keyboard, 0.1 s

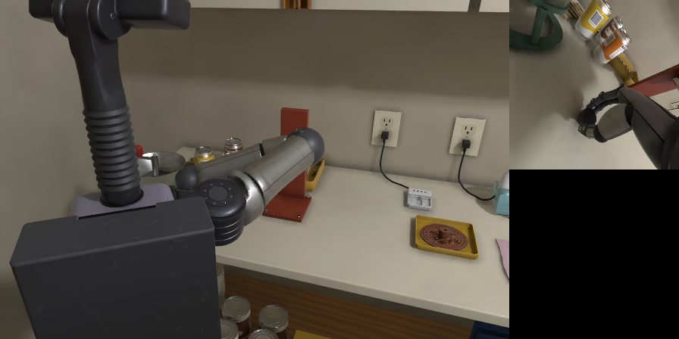R -134 643 985, 0 100 0, 46 0 89, 25, tips 12 20 104, 20 57 105, 6 58 105, -9 34 51. Base. Camera 671, -1 44 90, 100 2 0

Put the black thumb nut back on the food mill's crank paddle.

> r8 w1 q4 x15 ring 0 0 -2
